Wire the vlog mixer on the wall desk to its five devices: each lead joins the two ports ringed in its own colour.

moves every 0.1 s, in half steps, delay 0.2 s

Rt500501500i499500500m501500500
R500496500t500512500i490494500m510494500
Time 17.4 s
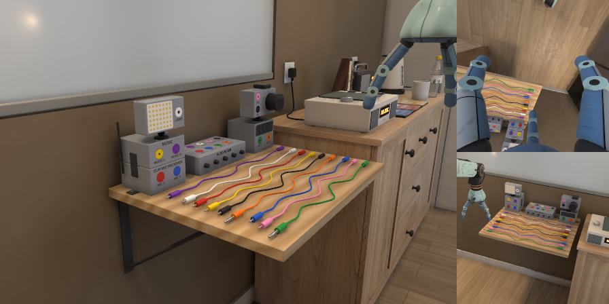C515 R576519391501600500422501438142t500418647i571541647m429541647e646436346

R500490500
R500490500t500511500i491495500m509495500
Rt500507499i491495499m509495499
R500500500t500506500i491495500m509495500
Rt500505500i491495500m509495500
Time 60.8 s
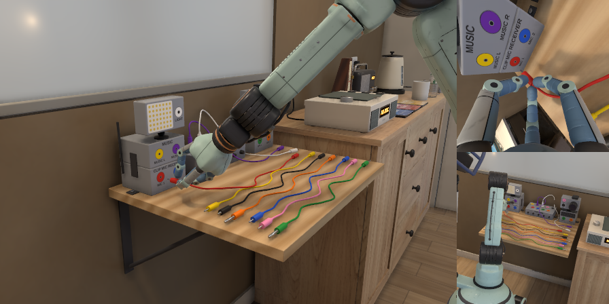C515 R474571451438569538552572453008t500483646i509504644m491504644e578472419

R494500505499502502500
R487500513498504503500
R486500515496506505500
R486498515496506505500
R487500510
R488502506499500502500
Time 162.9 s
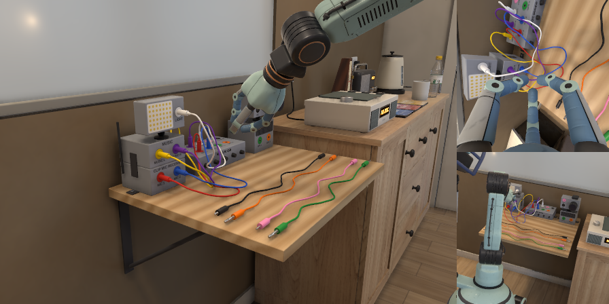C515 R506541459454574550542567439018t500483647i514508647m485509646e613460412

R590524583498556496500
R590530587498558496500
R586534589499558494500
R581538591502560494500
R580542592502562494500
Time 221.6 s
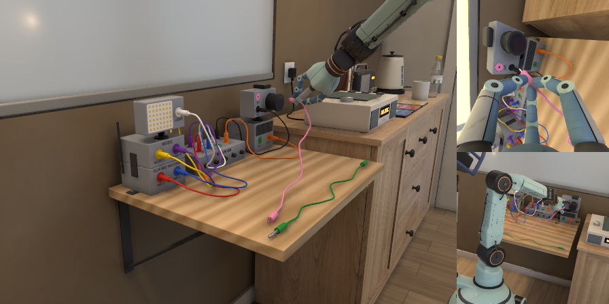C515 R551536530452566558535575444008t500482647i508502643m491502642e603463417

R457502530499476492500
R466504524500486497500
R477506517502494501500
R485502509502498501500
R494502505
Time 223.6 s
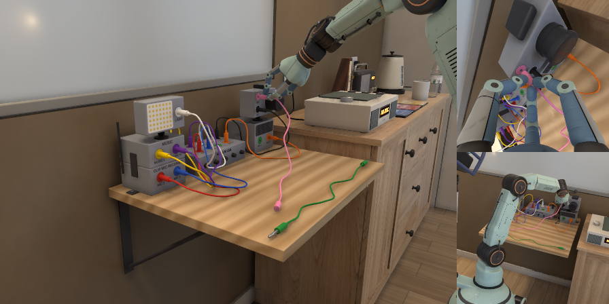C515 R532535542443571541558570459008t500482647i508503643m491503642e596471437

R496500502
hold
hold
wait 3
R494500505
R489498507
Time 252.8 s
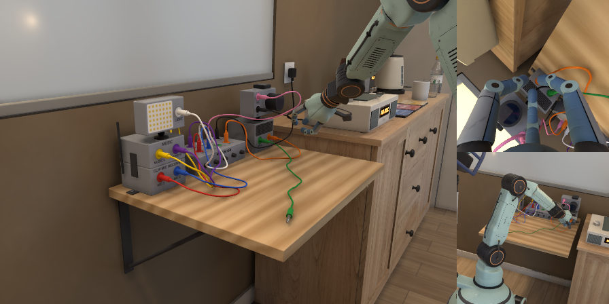C515 R559559547466562570435539434020t500483647i515509647m482510648e598469434

R499492413472560539500
R492498413471560538500m501500500
R489500413468560538500m501500500
R485500415466558537500
R480502414463558537500
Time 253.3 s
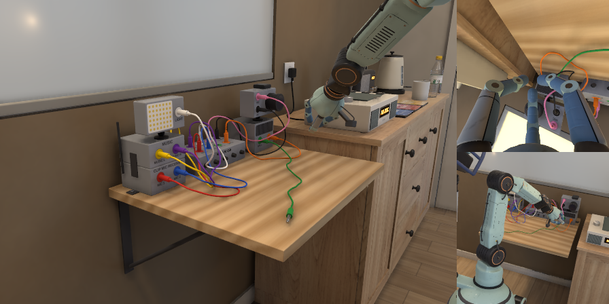C515 R564555524488572568401493489018t500483647i515509647m485509647e603463416

R478504417460558535500
R477506419459558534500
R476508423457558530500
R473508424454558527500
R472510428450558522500
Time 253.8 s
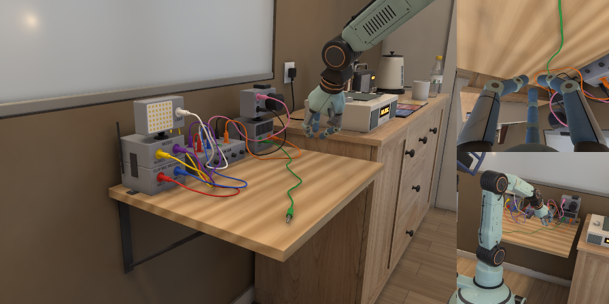C515 R560556500493589546419468550018t500483647i515509647m485509647e608461408

R472512428447558520500
R471512432447556517500
R472512435445554513500
R473516436443552509500
R472516438440552506500
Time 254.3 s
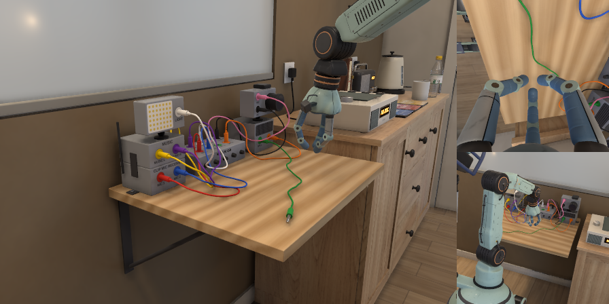C515 R554559480489599510462486591018t500483647i515509647m485509647e606461411

R472518441438548502500
R471520440436544498500
R465524435438534495500
R463528431445520493500
R463530436462504493500
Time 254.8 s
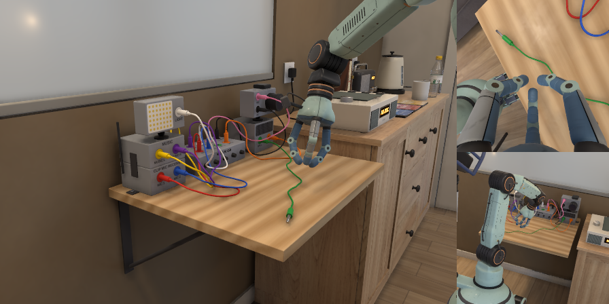C515 R545563459477589459513544589018t500483647i515509647m485509647e599464421

R468530450478494496500
R479526466487492497500
R486520482493494499500
R495512491496496499500
R498506496
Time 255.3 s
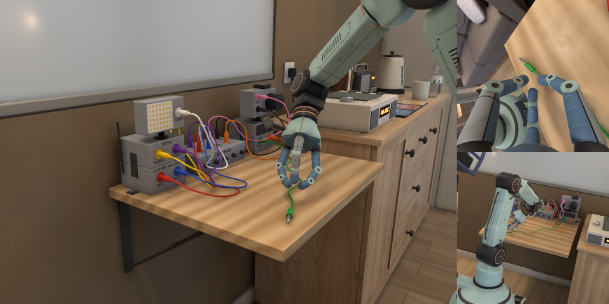C515 R537570443480573435521568570018t500483647i515509647m485509647e591470431

R498502499
hold
hold
R497508490502500501500
R493516479
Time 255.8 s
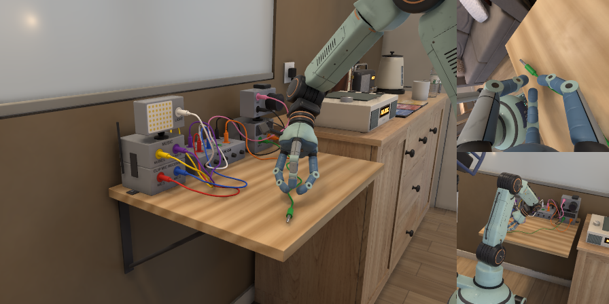C515 R536571441481572433520570569018t500483647i515509647m485509647e589471432

R492520474503500502500
R494524472503498502500
R494526478
R495526486497498498500
R496522495496498495500
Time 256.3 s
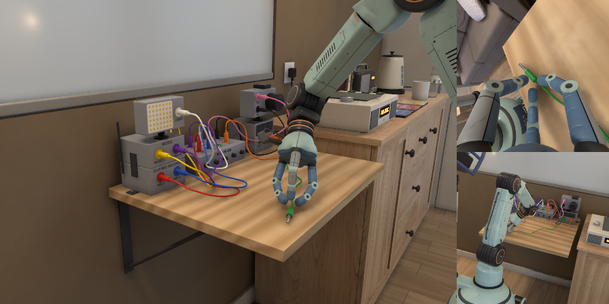C515 R534576436481573434518569570018t500483647i515509647m485509647e588471431

R498516499498500496500
R500512500498500499500
Rm499504501
Ri501506502m499506502
R500506497i502507502
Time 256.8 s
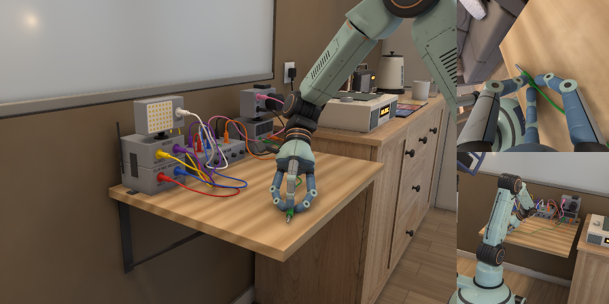C515 R534580435483571432519570569014t500483647i514504645m486504645e585473433

Ri491499499m509499499
Ri487496493m513496493
hold
Ri493499496m507500496
Ri493501497m507501497
Rm508500497
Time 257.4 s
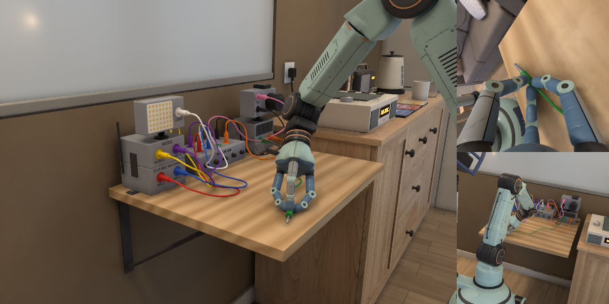C515 R534581434483571432519570569007t500483647i509502643m491501643e585474433

Ri493500497
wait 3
R500492500
R500480503
R502470504i492499496m509499496
R502464504i491498495m510498495
R501462506i490498494m511498494
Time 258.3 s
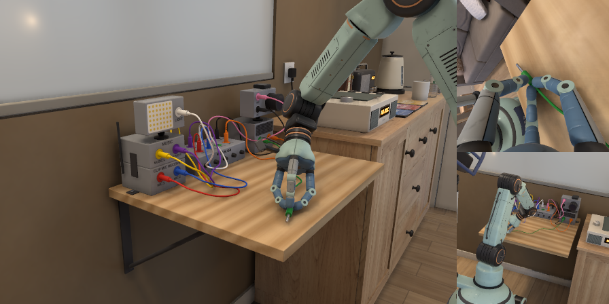C515 R534579435483572432519570569007t500483647i509502643m491502643e586473432

R501464506i489497494
R500476503i489498494
hold
R500500500
hold
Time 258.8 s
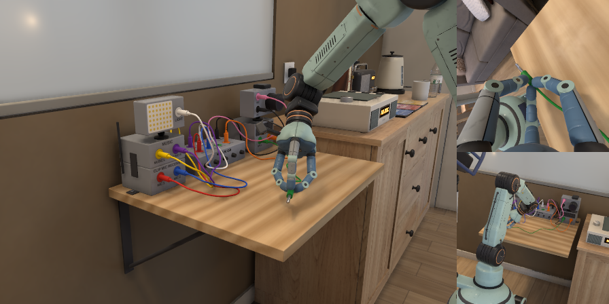C515 R534570436483572432519570569007t500483647i509502643m492502643e590470429

R500496503
R501476508509500505500
R504454518520500510500
R497446536533496513500
R490454555544490511500
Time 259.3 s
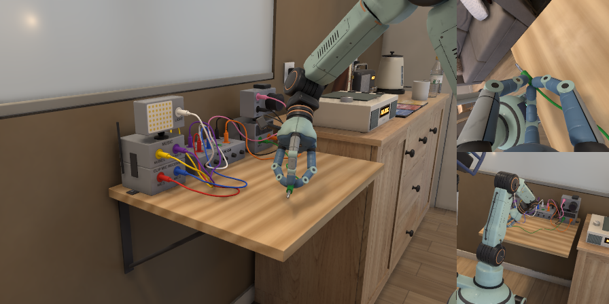C515 R534566438481574436517567572007t500483647i509502643m492502643e591469428

R481460567551486509500
R479462573555486507500
R476464577555484507500
R471464584558484507500
R464466589558484507500
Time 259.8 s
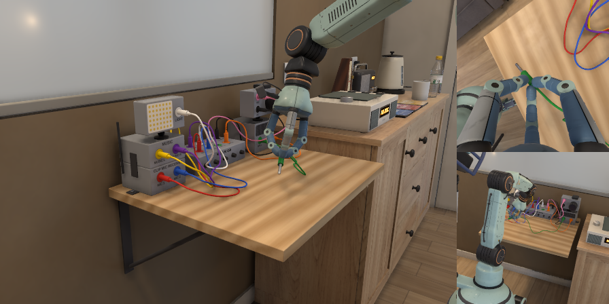C515 R530555455478593471503530595007t500483647i509502643m492502643e600464418

R462468592556482506500
R458470597556482503500
R456474600556482503500
R450478600556480503500
R447482601552478502500
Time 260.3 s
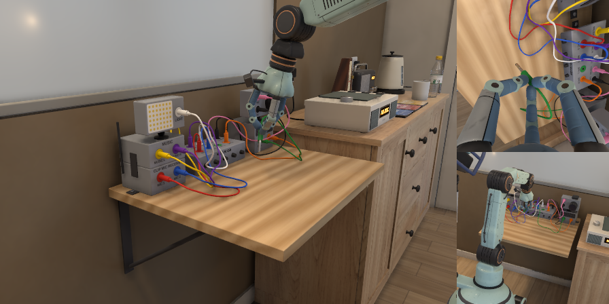C515 R520546482474595518486478597007t500483647i509502643m492502643e600463417

R442486602550478501500
R440492598548478500500
R437500588541478499500
R438512574532482497500
R448528554521486499500
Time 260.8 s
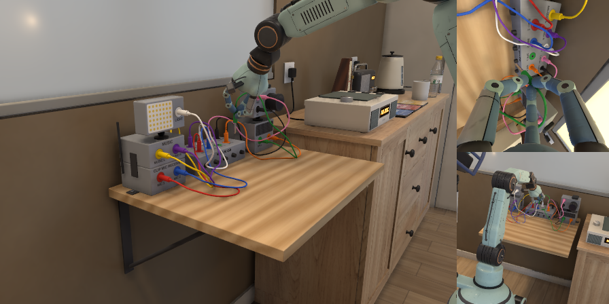C515 R506541508467580550469441575007t500483647i509502643m492502643e591468424

R460542532510492497500
R477538517
R488530506500498497500
R496516502
R499510502
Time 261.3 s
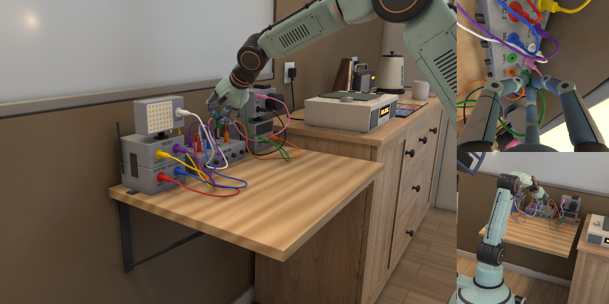C515 R493548521463572558460431560007t500483647i509502643m492502643e581476433

hold
hold
hold
R500508500
R500516500501498498500
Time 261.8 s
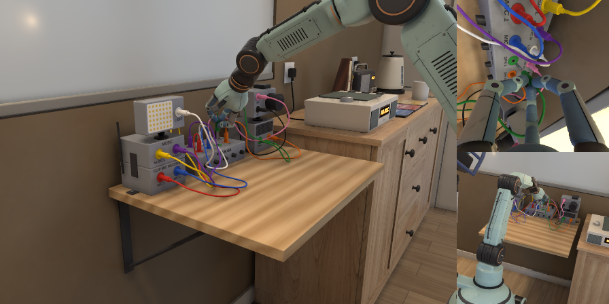C515 R493550521463573558460431560007t500483647i509502643m492502643e580477434

R500516500
R500512503500498500500
R501510506
R501510506
R502512501
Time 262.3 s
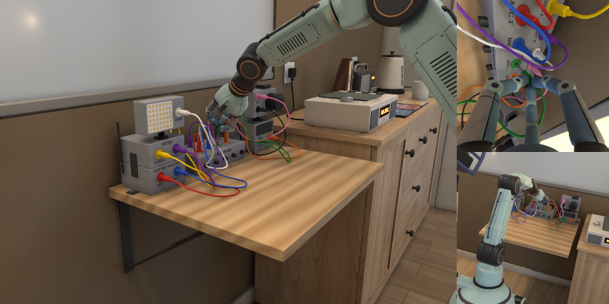C515 R493553522463573558458431560007t500483647i509502643m492502643e579477434

R501514498500498500500
R501514498500496500500
R501514498
R500518500498498499500
R500520500498498499500
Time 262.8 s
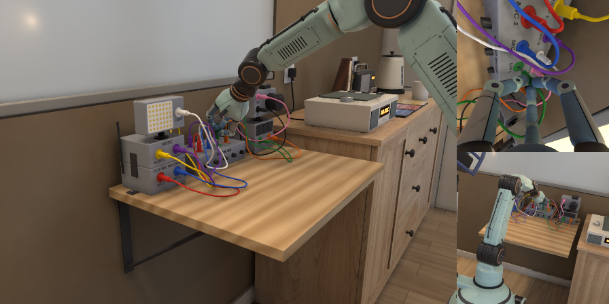C515 R493556522462573557458431559007t500483647i509502643m492502643e578478435

hold
R502508501
hold
hold
R501512498
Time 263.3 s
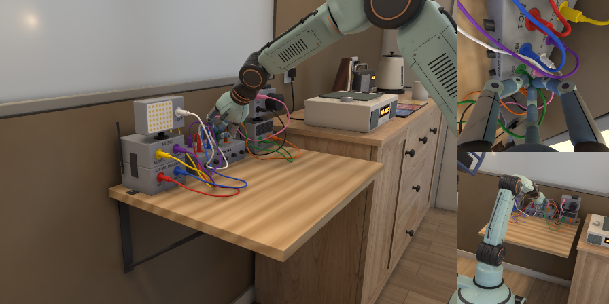C515 R493558522461573556457431558007t500483647i509503643m491503643e578478436

R501516498
R501520498
R501522498
R500524500
R500526503
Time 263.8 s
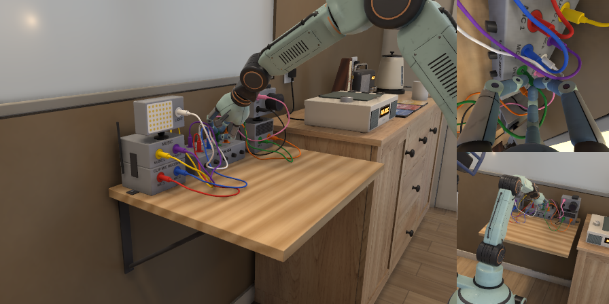C515 R493559521460572557457431558009t500483647i509505643m492505643e578478436

R500528503
R499528502
R500524500
R500522500
R500522500
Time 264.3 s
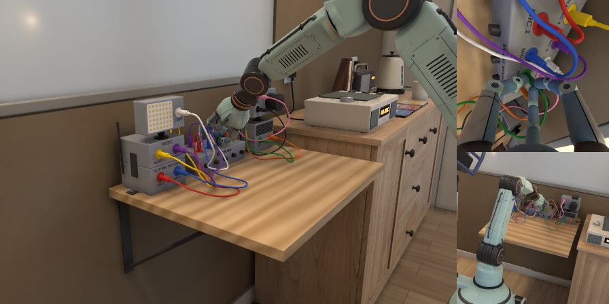C515 R493562521460572557457431558009t500483647i509506643m491506643e577479436

hold
hold
R499510502498500499500t500494500i510503503m491503503
R501500498500500500500t500482500i526512503m474512503
R509486492t500480500i533516503m467516503
R519468482502500501500i532516500m475513501
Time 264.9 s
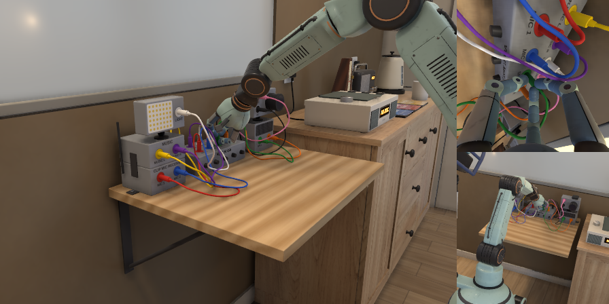C515 R493562521460572557457430558011t500482647i509507643m491507644e578479436

R535456464500500500500i524512499m492505500
R548452451498502493500i515507498m502499500
R548438438494502485500i504501500m505498500
R537424430490500480500i490495501
R528414425487498477500i486493502m502499500
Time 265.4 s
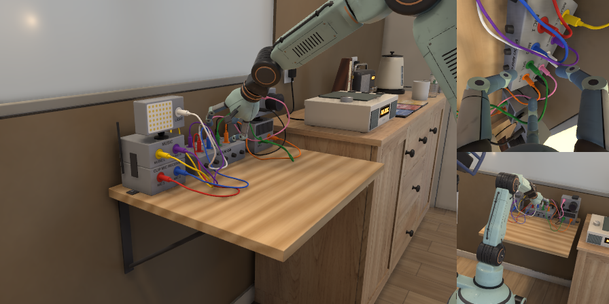C515 R501553514461572557457431558072t500462647i546525645m464521647e586471429

R521412427485494481500i488494501
R517412429481492483500
R515410428478488483500
R511410427477484484500
R509410429475482486500
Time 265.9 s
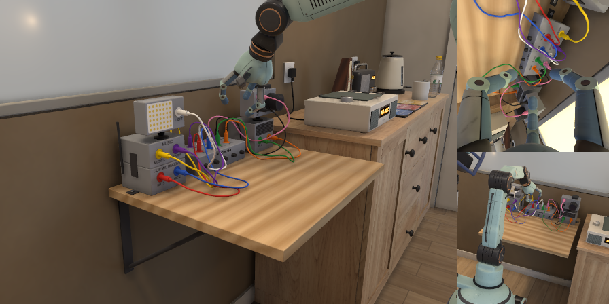C515 R509531494473584547444447564061t500462647i534519647m467519647e597464418

R509416433476480489500i499500500
R506428439479478491500
R508442451484482495500
R508454461490486500500
R506468472
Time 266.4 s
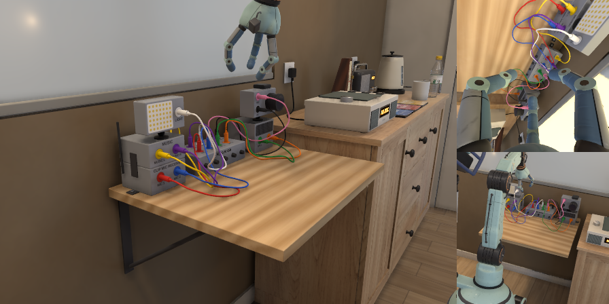C515 R512510477477594526430465562060t500462647i533519647m467519647e600463416

R506482482499496502500
R503492492
R502496497
hold
hold
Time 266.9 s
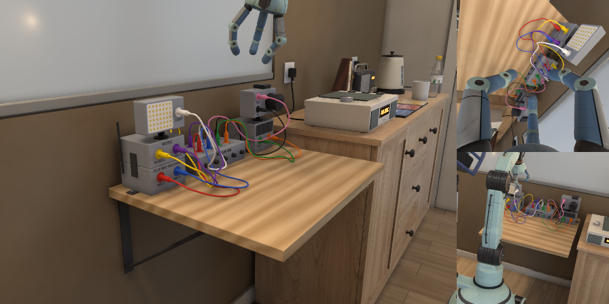C515 R514501468475595519424469557060t500462647i533519647m467519647e602463415

hold
hold
hold
hold
hold
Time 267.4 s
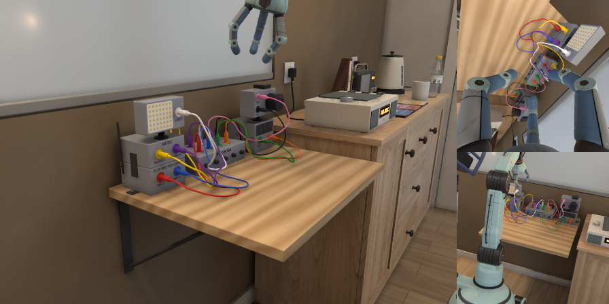C515 R514501468475595519424469558060t500462647i533519647m467519647e602463415

hold
hold
hold
hold
hold
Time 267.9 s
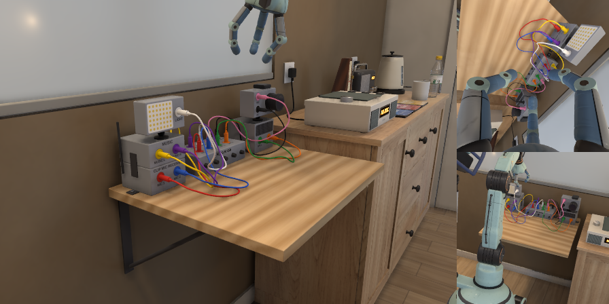C515 R514501468475595519424469558060t500462647i533519647m467519647e602463415

done
